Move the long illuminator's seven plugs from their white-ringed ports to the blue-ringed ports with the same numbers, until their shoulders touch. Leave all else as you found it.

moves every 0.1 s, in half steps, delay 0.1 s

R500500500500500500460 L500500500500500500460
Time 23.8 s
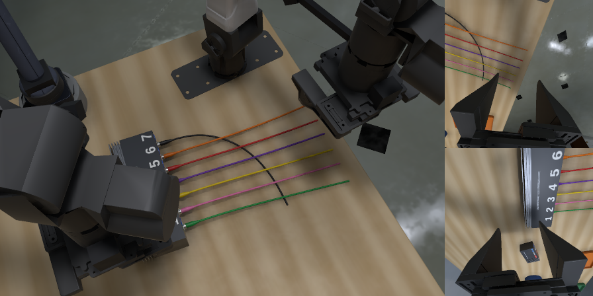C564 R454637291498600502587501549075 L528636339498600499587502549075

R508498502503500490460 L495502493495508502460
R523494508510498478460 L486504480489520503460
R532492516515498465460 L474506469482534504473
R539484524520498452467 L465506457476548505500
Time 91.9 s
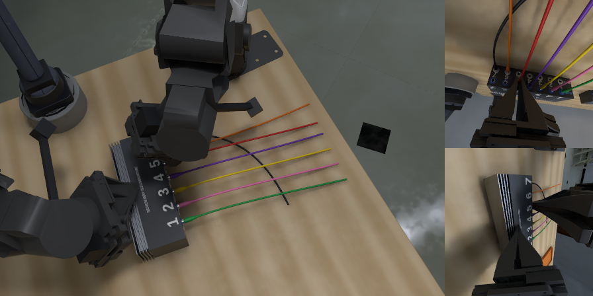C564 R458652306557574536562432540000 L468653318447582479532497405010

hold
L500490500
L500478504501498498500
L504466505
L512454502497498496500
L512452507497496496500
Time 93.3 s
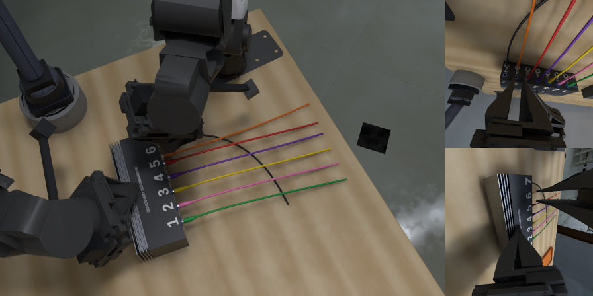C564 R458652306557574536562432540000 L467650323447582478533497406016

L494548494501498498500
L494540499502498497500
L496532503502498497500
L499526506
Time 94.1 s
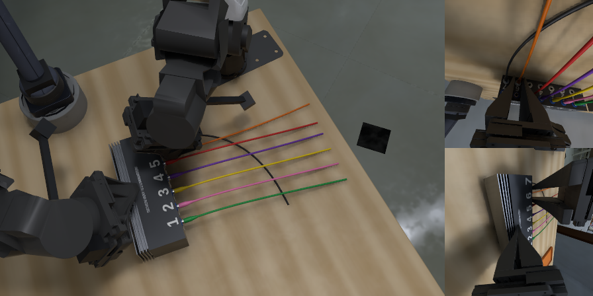C564 R458652306557574536562432540000 L466658323447582479533498406016

L499504502501500498484
L496498503500500500500
L496496503
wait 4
L523512520507496488500
L547524535514492476500
L560528541516490472500
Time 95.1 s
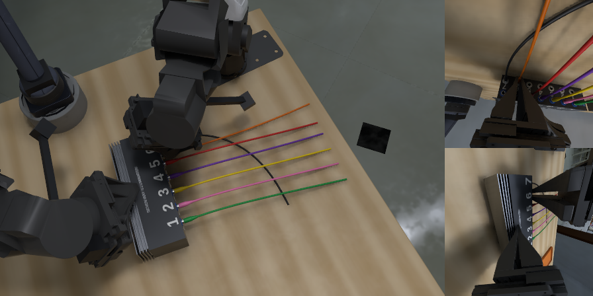C564 R458652306557574536562432540000 L466658324447582480533498406005

L565528544517490470500
L560524541514494476500
L550516533510498483500
L536498513500502491500
L516480495492508502500
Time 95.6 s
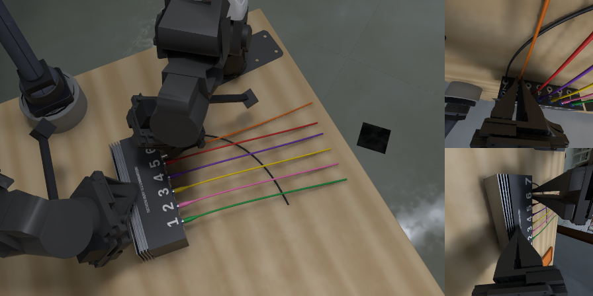C564 R458652306557574536562432540000 L469658324449584479535497406005

L508472486487508507500
L506464478482506511500
L503464479
L499470481488504509500
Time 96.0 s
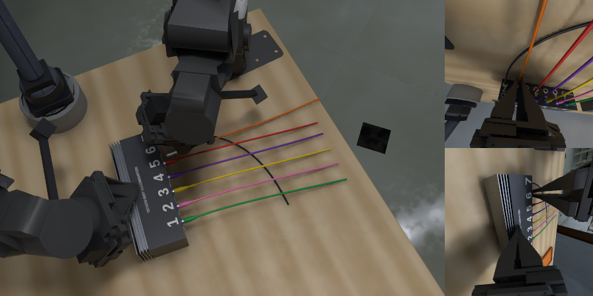C564 R458652306557574536562432540000 L472657324450584478534496406005

hold
hold
L491484500501502503500
L490484506503500502500
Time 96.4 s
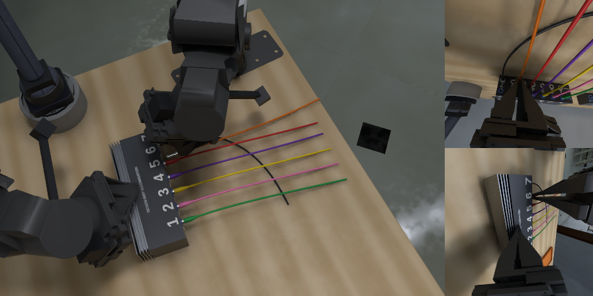C564 R458652306557574536562432540000 L472655323448582475534493406005

L487480507506500501500
L488476505
L487474502
L492476498
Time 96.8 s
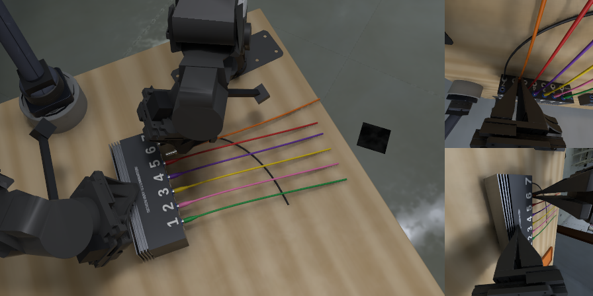C564 R458652306557574536562432540000 L471654324448582478533495406005

L495480497
L496484495
L497486496500500500500
hold
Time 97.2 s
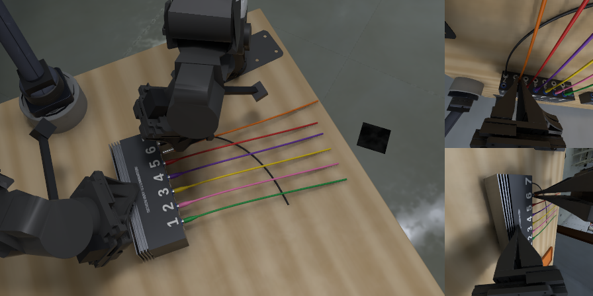C564 R458652306557574536562432540000 L471653324448582478533496406005

hold
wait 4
L495492497502494505500
L494494499504490509500
L491494500506490510500
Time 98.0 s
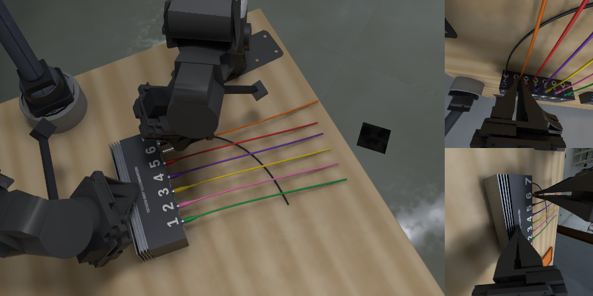C564 R458652306557574536562432540000 L471653324448582478533496406005

L488492500505492512500
L484492500504496514500
L481490496501498514500
L480488486496502511500
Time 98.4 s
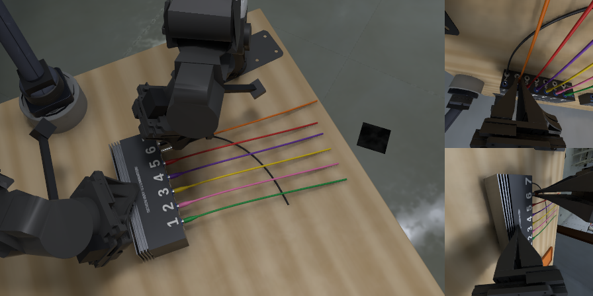C564 R458652306557574536562432540000 L470652324446581478536499407005

L475484475489506508500
L461472464482510511500
L448462454478514515500
L448458454479514518500
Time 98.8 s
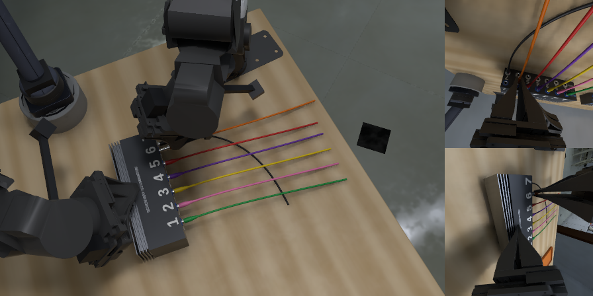C564 R458652306557574536562432540000 L469652324445581479535499406005

L451458456
hold
hold
R337682475469506588500 L429436439472514530500
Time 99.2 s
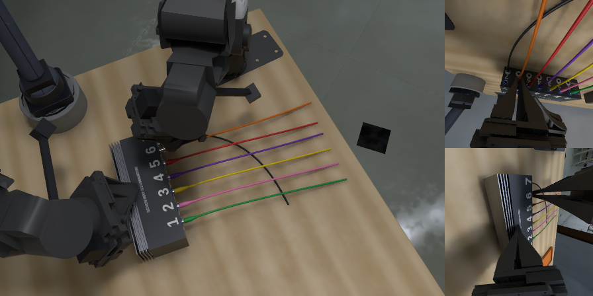C564 R458652306557574536562432540000 L467652323445581479532497405005

R337696475464506592500 L401416423461518540500
R336698474462506591500 L388404418458522545500
R337698472 L383398418454524550500
L388398421455524551500
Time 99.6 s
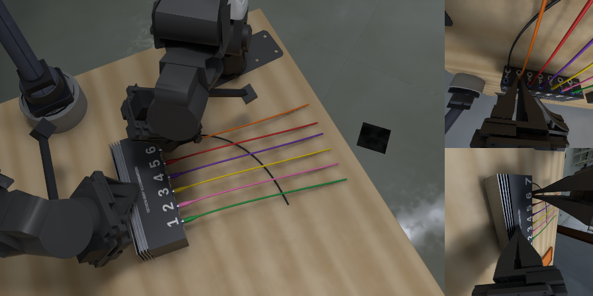C564 R458652306557574536562432540000 L466652322446581479532497405005

L395402425
L416422441465520542500
R338694470 L440446459476516530500
R338680470469506588500 L464466475485508519500
R339666471472506585500 L487486490494504506500
R339662471474506586500 L507500504502498497500
L522508515507496488500
R339662471 L515504506505496491500
L505496498499498497500
R337664475474506586500 L500494496498500499500
R337664475
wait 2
L500494496498500499511
hold
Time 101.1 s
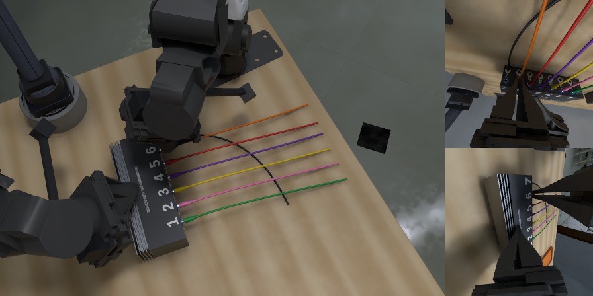C564 R458652306557574536562432539000 L466652323447582480533498406005

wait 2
L500488500
L498480503502500501500
L501468507501500503500
L504456505498500503500
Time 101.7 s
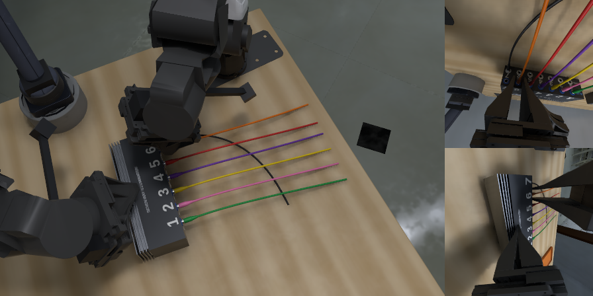C564 R458652306557574536562432539000 L466652324447582480533498405016

L504454509496498503500
L503470523500496500500
L499486530501494498500
L493494528498496499500
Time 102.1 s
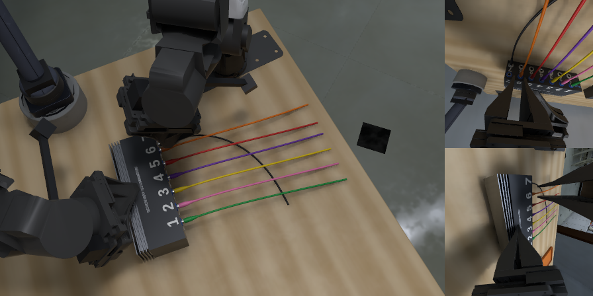C564 R458652306557574536562432539000 L466647325446582479533497406016

L489512519497496498500
L491536516
L493556508502496497500
L496562500
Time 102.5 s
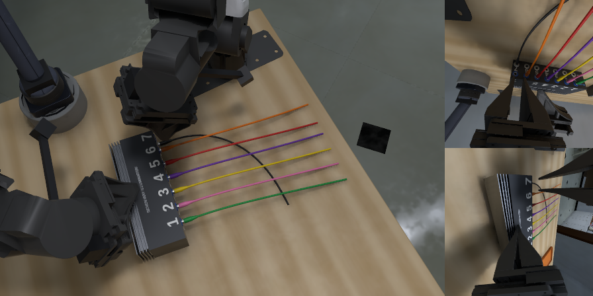C564 R458652306557574536562432539000 L465648328446581478533496406016

L495558497501496498500
L495552497
L496542500501498498500
L497532501
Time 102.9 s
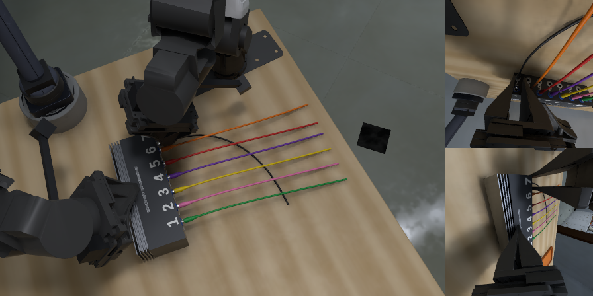C564 R458652306557574536562432539000 L464656329447582479533498406016

L499522502502498497500
hold
hold
hold
